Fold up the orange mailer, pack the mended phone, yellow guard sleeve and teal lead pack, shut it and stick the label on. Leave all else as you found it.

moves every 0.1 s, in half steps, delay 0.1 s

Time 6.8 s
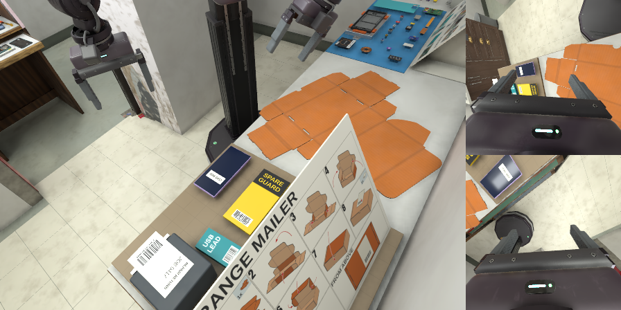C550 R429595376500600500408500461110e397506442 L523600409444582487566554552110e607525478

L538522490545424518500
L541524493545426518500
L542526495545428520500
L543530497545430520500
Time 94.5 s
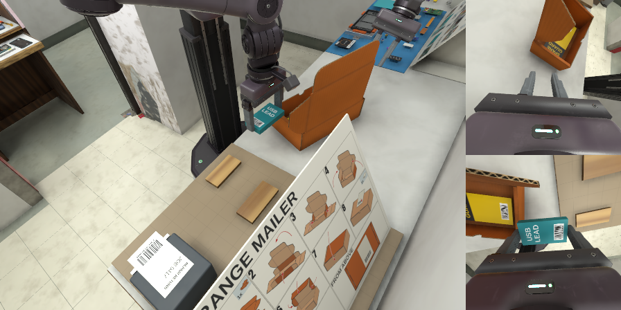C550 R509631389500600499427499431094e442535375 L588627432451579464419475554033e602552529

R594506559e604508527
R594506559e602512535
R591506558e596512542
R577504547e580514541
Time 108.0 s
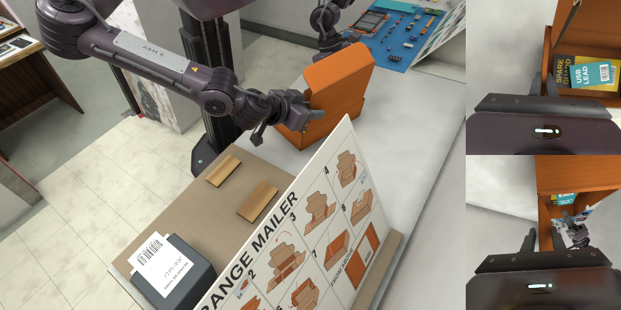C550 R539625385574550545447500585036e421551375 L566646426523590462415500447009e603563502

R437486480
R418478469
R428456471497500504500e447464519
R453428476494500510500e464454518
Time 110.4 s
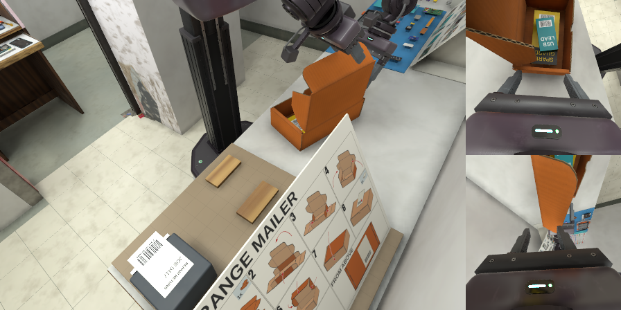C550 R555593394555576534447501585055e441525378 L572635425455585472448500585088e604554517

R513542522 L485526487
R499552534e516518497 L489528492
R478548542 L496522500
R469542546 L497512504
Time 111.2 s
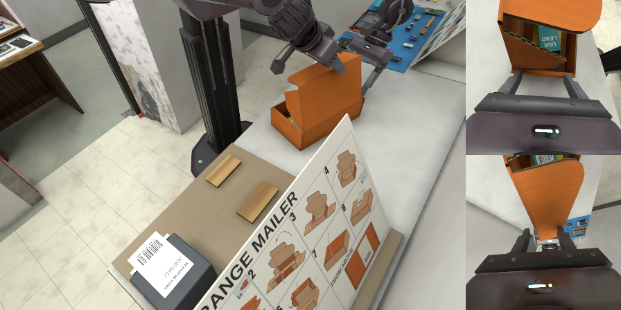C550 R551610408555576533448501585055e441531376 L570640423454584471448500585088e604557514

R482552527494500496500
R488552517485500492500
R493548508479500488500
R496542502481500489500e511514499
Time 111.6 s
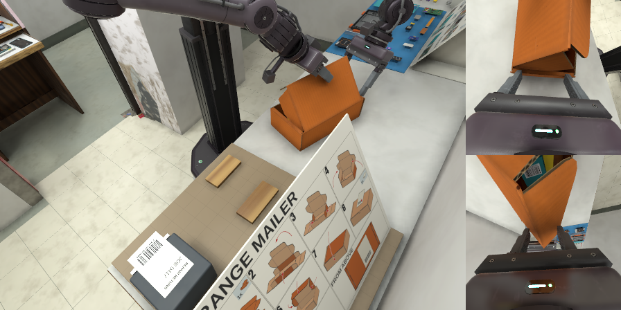C550 R547621415558576529448508585055e441537375 L570640423454584471448500585088e604557514

R498536496485500492500
R500530496485500492500
R500524496485502492497
R499520498485502492509
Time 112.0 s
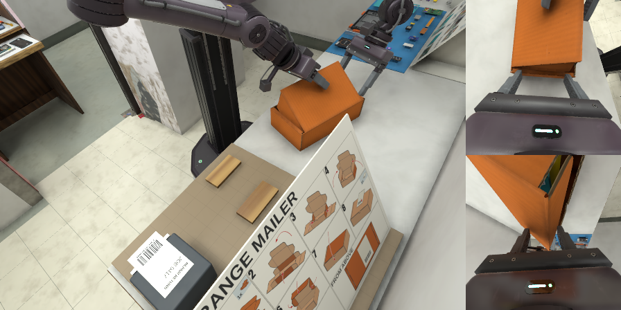C550 R546628416564574520449522583056e442540374 L570640423454584471448500585088e604557514

R496518502488500495510
R496514502501500502504
R494512505513500509510
R489512514517500512500
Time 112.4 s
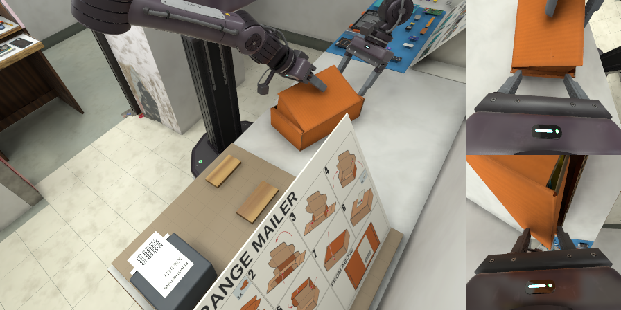C550 R546632417567573515450529582053e442542374 L570640423454584471448500585088e604557514

R485512523514500511500
R483514524520500514500
R488516517527500518500
R494516510522500514500
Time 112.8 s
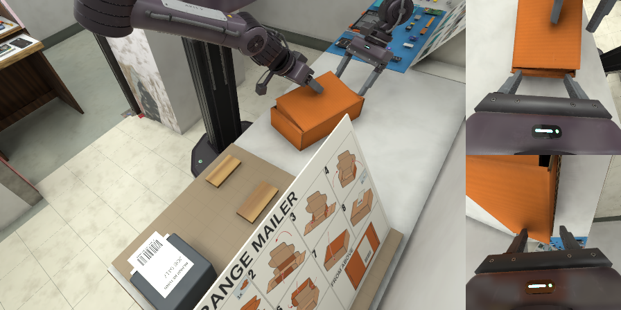C550 R543635421559576526449511585066e443544374 L570640423454584471448500585088e604557514

R495516507512500507500
R495516504
R496514502
hold
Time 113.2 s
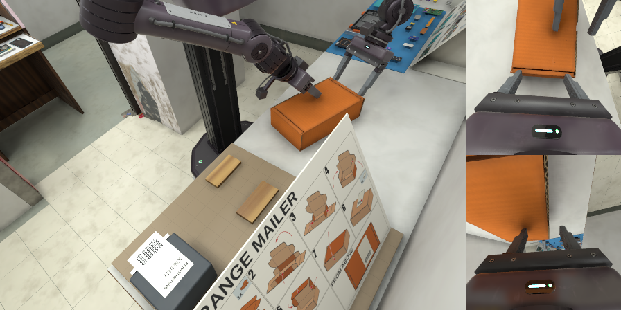C550 R542638422556576533448501586066e444546374 L570640423454584471448500585088e604557514

R498504501501500502500
hold
hold
R494476496503504501500 L497490504
R483450488504512500495 L495472504503500496493
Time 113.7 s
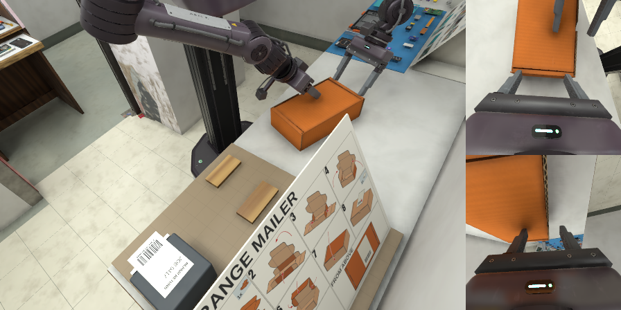C550 R542638422556577532449501586066e444547374 L570640423454584472448500585088e604557514

R461448466509536496500e421482499 L492470497501500497500
R435466445514560493490e386502505 L486482494502500499481
R424476435515568490500e374516515 L481488489503502501500
R425480434515570490496 L482490486503502501469
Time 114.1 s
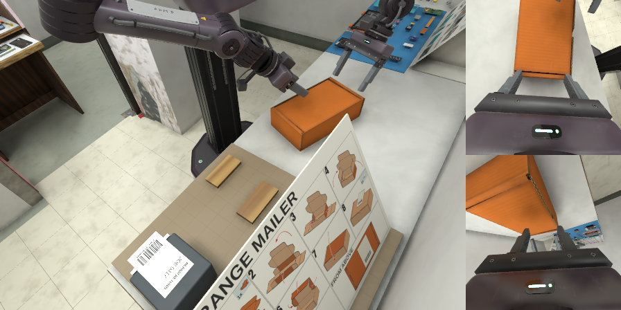C550 R532629413567572518479495598056e426544374 L568635422455585473448499585080e604555514

R428482435516570492500e383528538 L486490485503502501500
R428482435516570492495e386534549 L484492486504502503486
R428480435515570490500e402522555 L485490487
R426482436515568490496 L482490486501502502488
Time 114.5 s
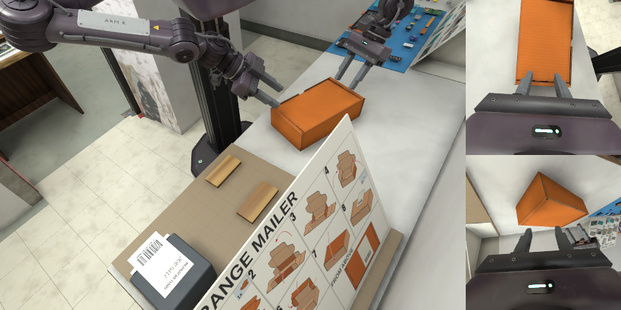C550 R514624396573566484538480590047e393551386 L565633418453585476449496586044e604555508

R422484432518566491500 L482490486503502501500
R419486426522564489496 L482492486503502501488
R416490421525556483500 L484490486503502501500
R414496420528546480500 L485490487504502503489
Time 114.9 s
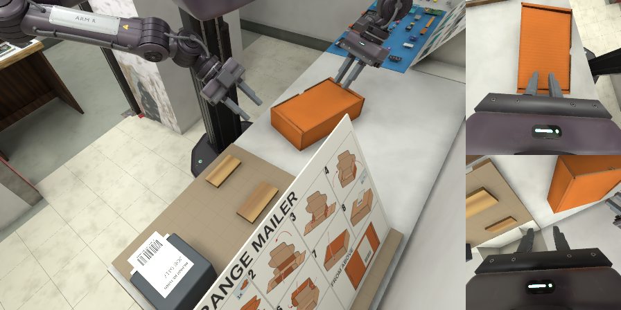C550 R498621382566565463570465562039e380551398 L561631415452585478451494587020e604555504

R412504421531534476500e441504594 L483490488
R415508422531524472497e455508585 L483490488501502502492e497492477
R416512423530516470500e472508565 L486492489503502501500
R417514423530512470500e484502539 L491494491503502501500
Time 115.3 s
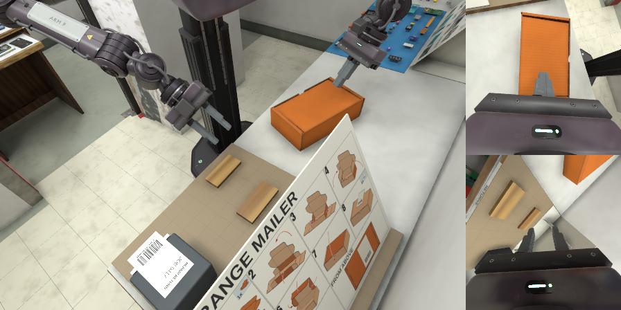C550 R479622364569561461572439533036e366552419 L558629412450585480452492587000e604554499

R417514423531510467500e495504516 L496498495
R420512423531510467500e501502497
R418512424531510467500e507506483
R418514424531510467496e515502462 L500498504
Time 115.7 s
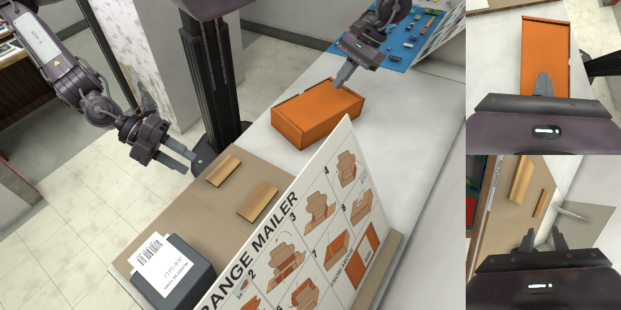C550 R460626346580550468555417510036e364553424 L557629411450585482452491587000e603554496

R417512423531510467500e523490442
R420516423529510468495e534492425
R435516423520512477500e546500417
R450514425511512486500e558508414
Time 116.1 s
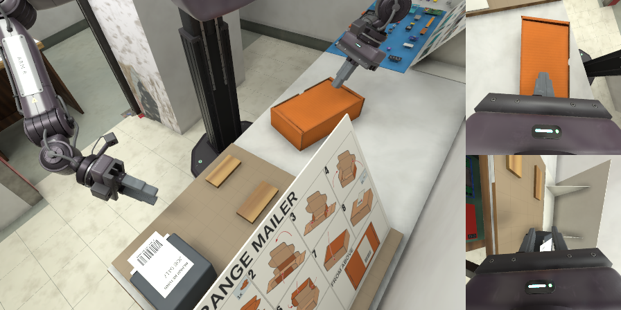C550 R442629328589536471534407486031e369552413 L557629411450585482452491587000e603553496

R461512430506512490500e563524420
R475512436504512494500e558544440
R484510450501510497500
R492504475
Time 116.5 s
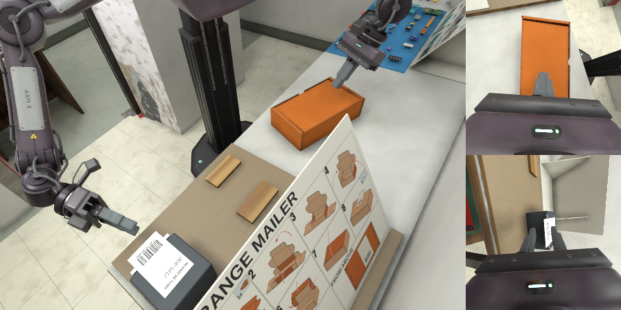C550 R434633313588533466527406479031e381558397 L557629411450585482452491587000e603553497

hold
hold
R501496502500502500500
hold
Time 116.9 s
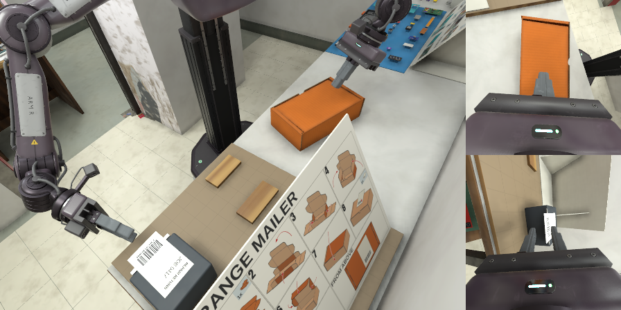C550 R433634311588532465526406479031e384561395 L557629411450585482452491587000e603553497

hold
hold
hold
R503494505 L503500505
R504494507
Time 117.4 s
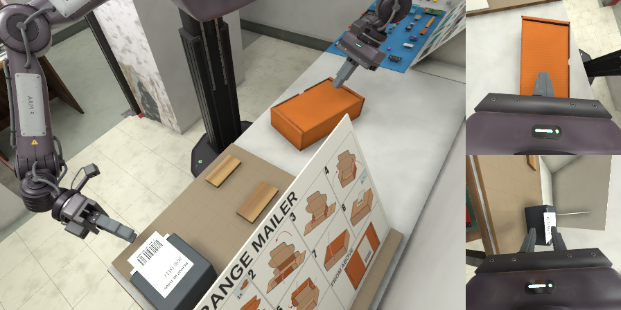C550 R433634311588533464526406479031e384560395 L557629411450585482452491588000e603553497

R503496505
hold
hold
R516500492500500500497
R529502481500500500495
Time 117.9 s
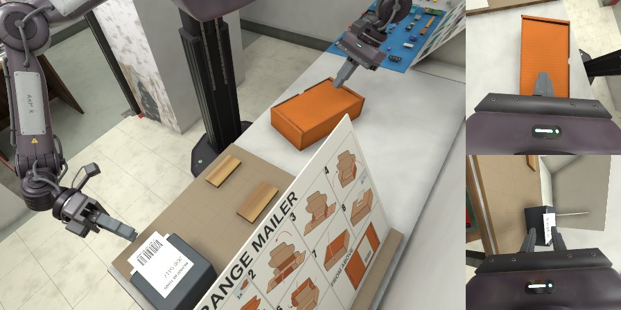C550 R434633311588533464526406479031e383560395 L557629411450585482452491587000e603553497

R533502477
R531500478
R524494486
R513490494500502500474 L500498504
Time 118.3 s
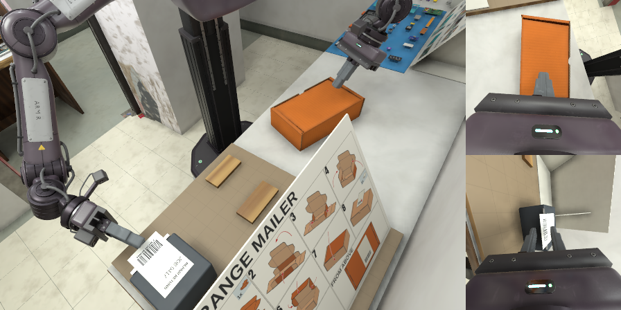C550 R440634306588532465526406478026e388563392 L557629411450585482452491587000e603553497

R506492499
hold
hold
R501498502
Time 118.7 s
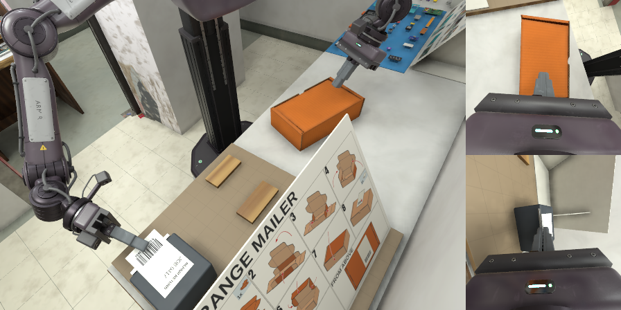C550 R442633304588532464526406479000e388562391 L557629412450585482452491587000e603553497

R501488502
R504474500
R508456498
R508442498e473472522
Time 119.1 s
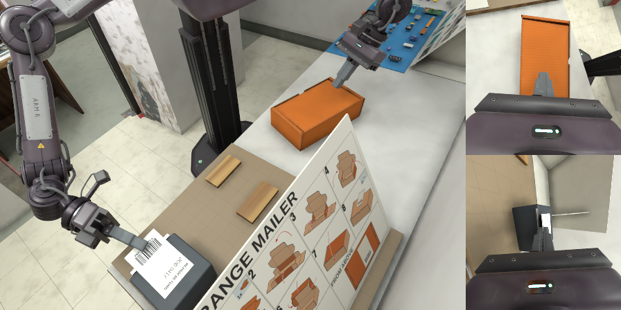C550 R442631304587532464526406478000e387560392 L557629411450585482452491587000e603553497

R506434499
R505432506
R527442531
R551458562
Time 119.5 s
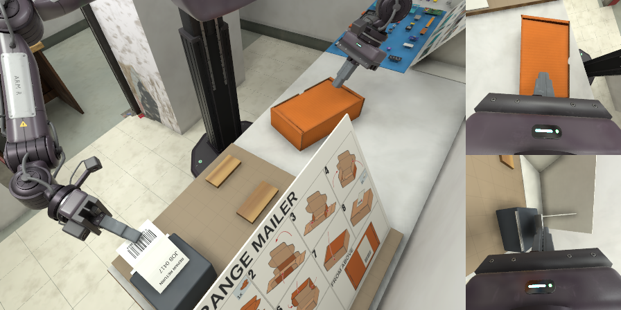C550 R444618303587532464526406478000e379553399 L557629412450585482452491587000e603553497

R567478581
R572496587
R575504588
R576506587500498500500
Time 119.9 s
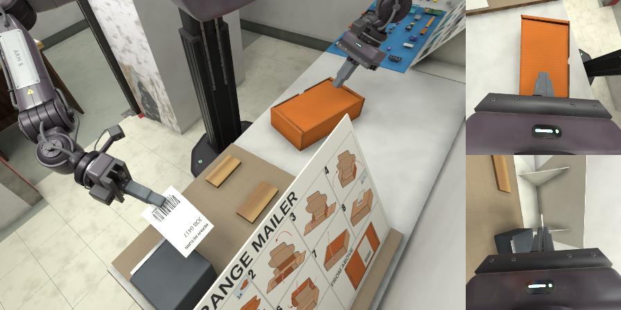C550 R457613319587532464526406478000e371552409 L557629412450585482452491587000e603553497

R575504588
R575502590
R575504590500500500500
R575504588
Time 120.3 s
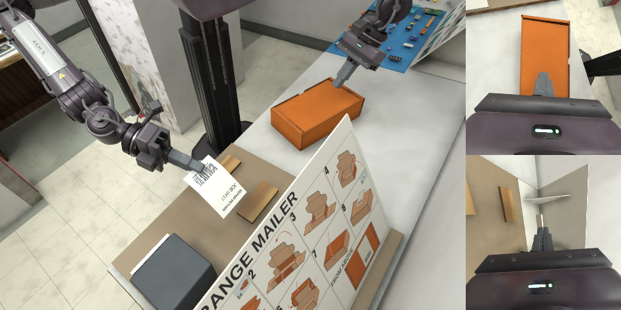C550 R474614338587533464526406479000e369551413 L557629411450585482452491587000e603553497

R574504586500502500500
R575506588500504500500
R574508586500508500500
R574506586500510500500
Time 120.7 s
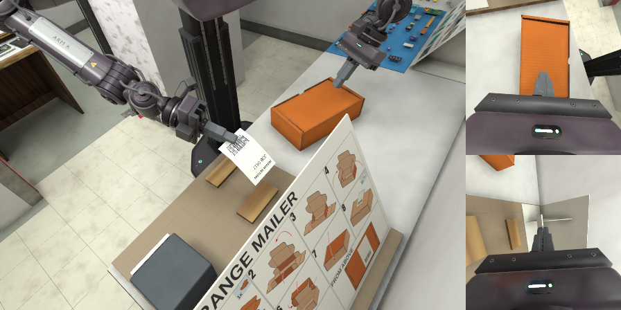C550 R493616360586533462526406478000e374552406 L557629411450585482452491587000e603553497

R573506585501512502500
R573508585501514502500
R573510585500514500500
R572510583500514500500
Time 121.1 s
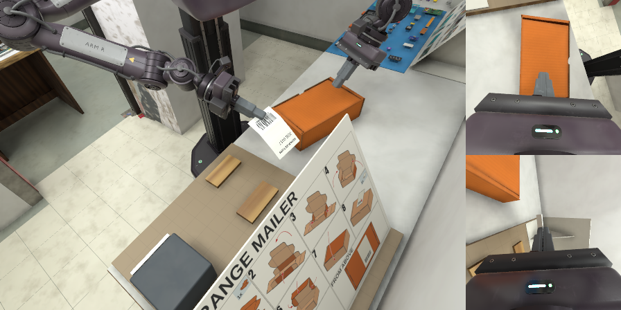C550 R508617376583534455525406475000e384558394 L557629412450585482452491587000e603553497

R572508583500516500500
R573506585500516500500e645638491
R574506586503516501500e634666546
R570508584503516501500e617670598
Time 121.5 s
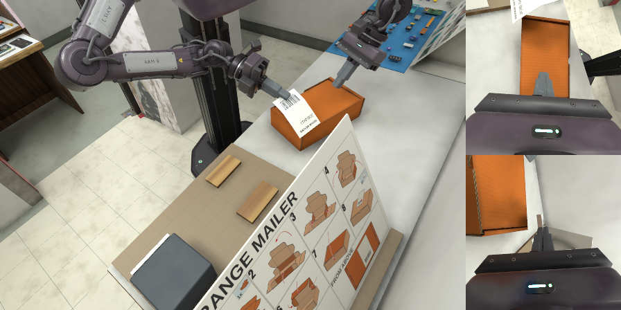C550 R524619394577534446522407472000e413581384 L557629411450585482452491587000e603553497

R558506572500514500500e581644625
R543502552499512498500e545604627
R521500525e516552579
R504500507498502501500
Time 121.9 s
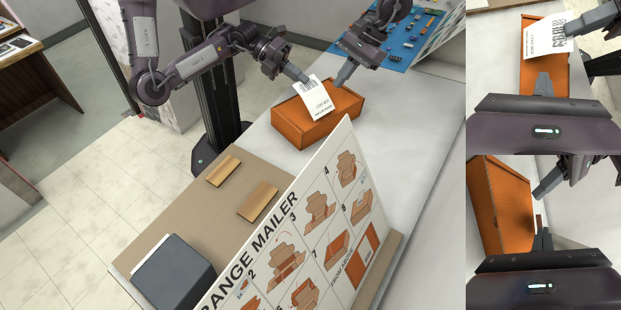C550 R538621410571536439520407468000e432613409 L558629412450585482452491588000e603553497

hold
hold
hold
hold
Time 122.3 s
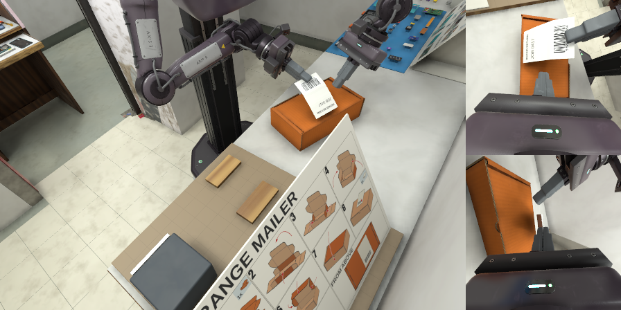C550 R539621410570536438520407468000e432615413 L557629411450585482453491588000e603553497

R496498500
R495500498
R496500500
hold
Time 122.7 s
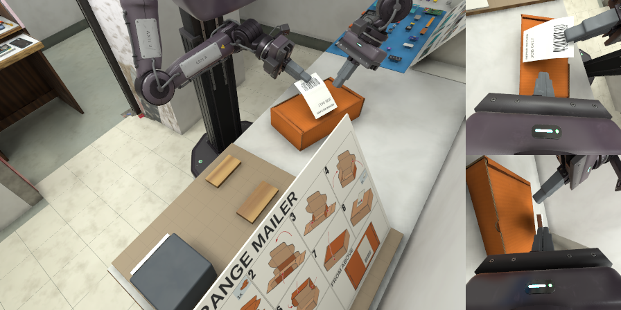C550 R538622410570536438520407468000e432615412 L558629412450585482452491587000e603553497

hold
R500514504499500498500e488504508
R499528507e477510520 L493500499
R494532510500500500500e472512529 L477504494498500501500
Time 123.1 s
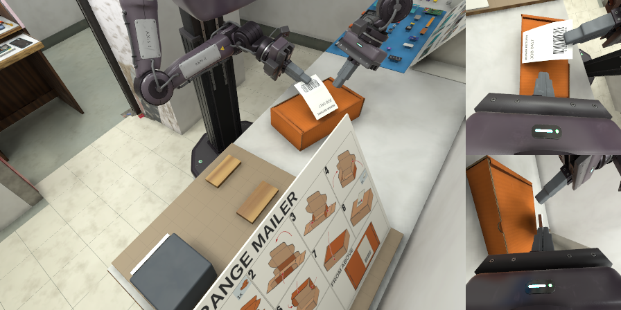C550 R539624411570535438519407469000e431615413 L558629412450585482452491587000e603553497

R490532512504500503500e471512532 L458508487
R490534512506500504500e473510531 L444516476
R490536512509500505500e476508528 L435522472
R492532506506500504500e484504517 L441526471
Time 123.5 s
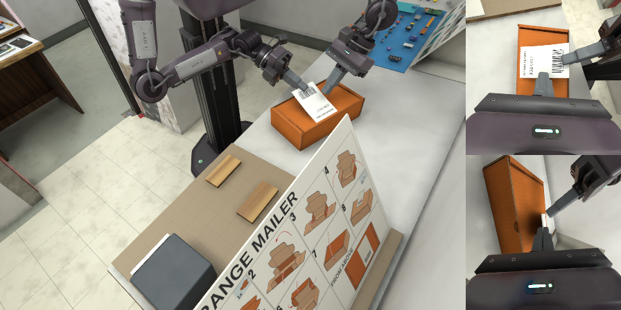C550 R537632413570539440521409465000e425618421 L548632408449584481453491588000e602555493

R495524503504500503500 L454528478
R497512504 L474526488
R499502503500500500513 L490520498
R499498503 L499510503
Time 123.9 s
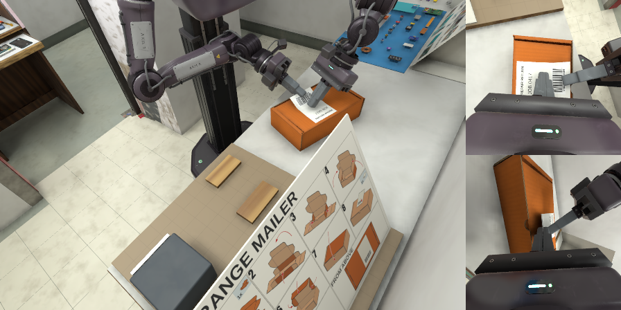C550 R536636414569542441523410463000e423619423 L540638403449584481453491588000e599559485

hold
hold
R496500506
R492496515e491506518
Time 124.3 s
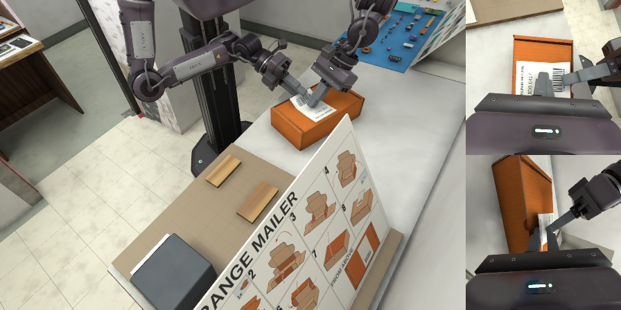C550 R537636413569541440523410463012e423618423 L540638404449584481453491588000e599560485

R486492525e483510537
R481490529e478510546 L499508503
R474492524500498500500e469504537 L499506503
R452492497497492495500 L499498503498498496500
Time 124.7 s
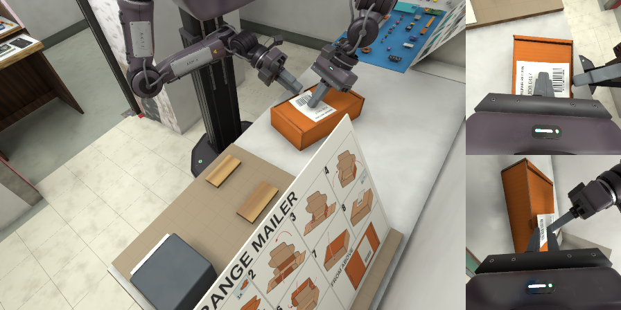C550 R533635419569542441523410463013e420620430 L540638404449584481453492588000e599560485

R428490471495484489500 L495488503495494494528
R414488456496480487500 L477486494489490492500
R411488450495478485500 L462490485484490490500
R413488449493478486500 L470498488488492493500
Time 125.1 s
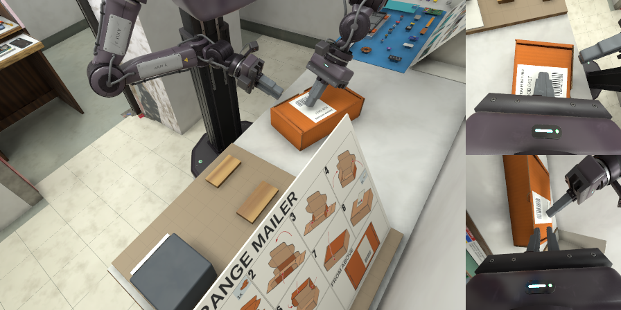C550 R518633412579534449520407469013e398608420 L537636402454585473448499585000e600560487

R416490452494478487500 L487506495
R431490458495482489500 L498512501
R448492467496488491540 L502516504
R471496483497494495540 L502510504
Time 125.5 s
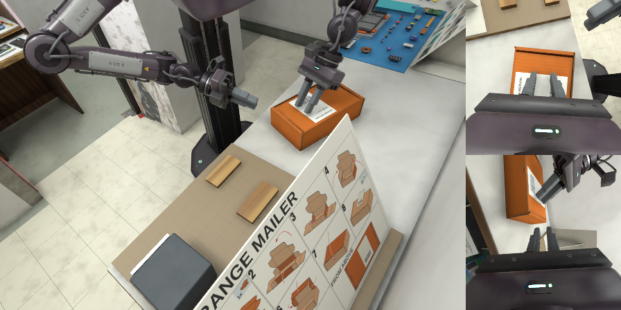C550 R501630401588525460515404475013e380578408 L534638401457585469446504584028e599562486

R491500495497498499540
R499500498498500501540
R500500500500500500540
R501500502500500500540
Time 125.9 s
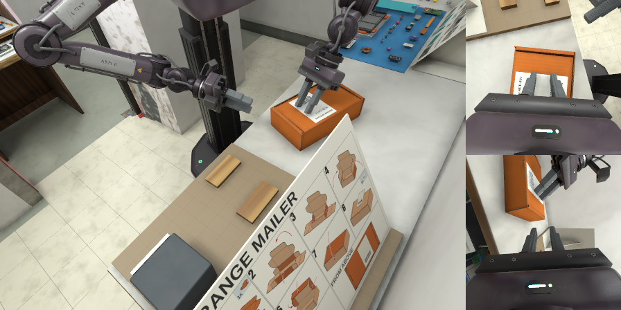C550 R498630400589523462514404477033e378573407 L534638401457584468446504584028e599562486

R501500502500500500540
R501500502500500500540
R499498503500500500540
R499498503500500500533
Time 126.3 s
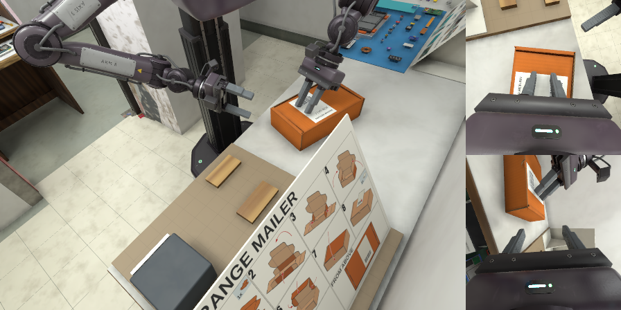C550 R499630400590523462514404476084e378573407 L534638401457584468446504584028e599562486

hold
hold
hold
L502496504
L508488507
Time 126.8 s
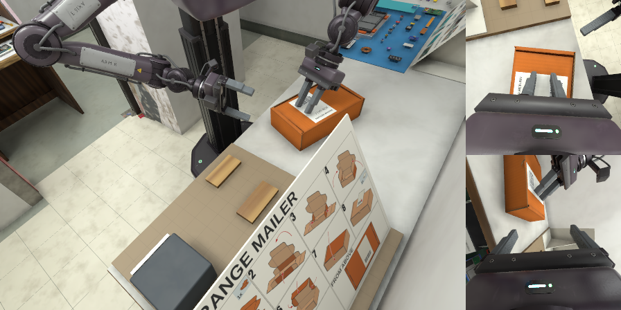C550 R498630400590523462514404476110e378573407 L534638401457584468446504584028e599562486

L540488527
L570498548e519482562
L554510538
L518514514
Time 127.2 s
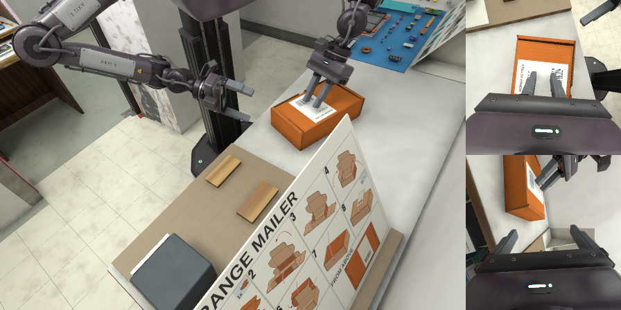C550 R498630400590523462514404476110e378573407 L544637407457585468445504584028e602560496

L498512501
L497506499
L497496499
L501486502500500500512
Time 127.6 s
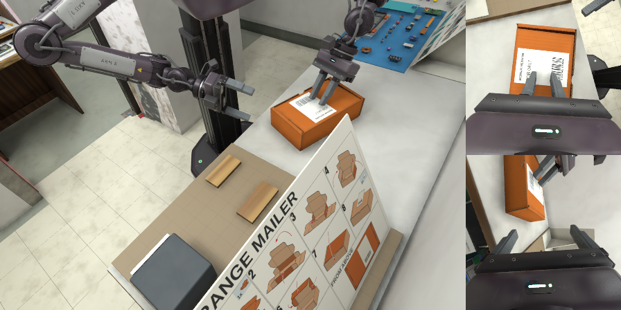C550 R498630400590523462514404476110e378573407 L545638408457585468446504584028e602560496

L516476510
L535472525500502500531
L552470537503502501500
L562466541503500501540
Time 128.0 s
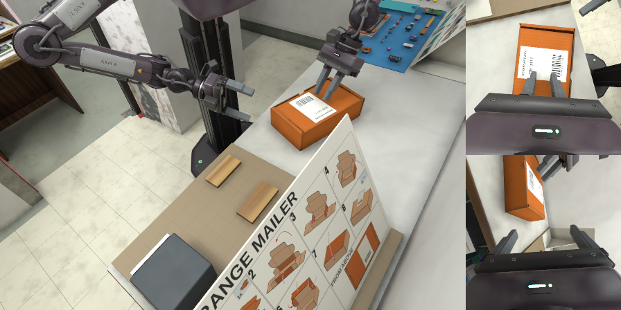C550 R498630400590523462514404476110e377573407 L549634410457585469446503584028e603558500

L568462542501500502538
L569462544501502502540
L569464544503502501529
L565464542503502501526
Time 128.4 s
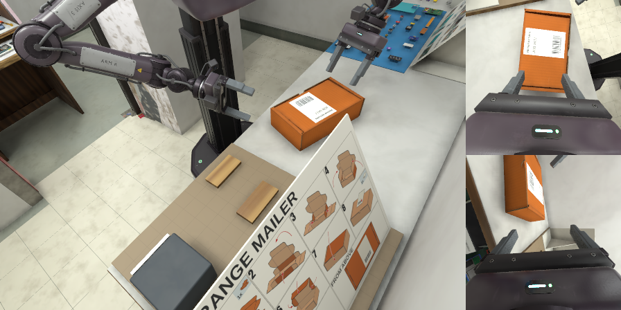C550 R498630400590523462514404476110e378573407 L564626419456584470447502584084e604553513

L555468535
L541478529
L521488516
hold
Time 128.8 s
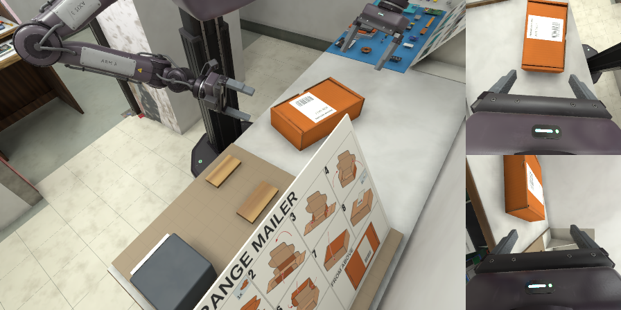C550 R499630400590523462514404476110e378573407 L577619428455585471447501585110e604551522

hold
hold
hold
hold
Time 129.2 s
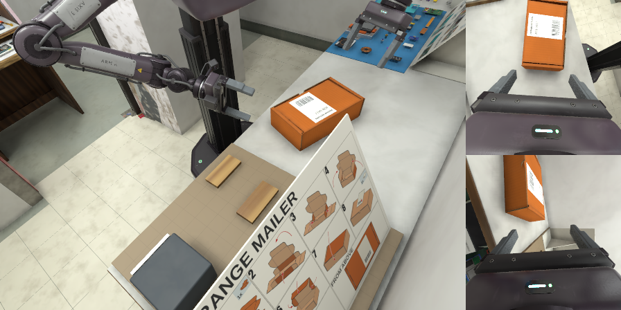C550 R499630400590523462514404476110e378573407 L577619427455585472447500585110e604551522

hold
L497498499e502490495
Le502492495
hold
hold
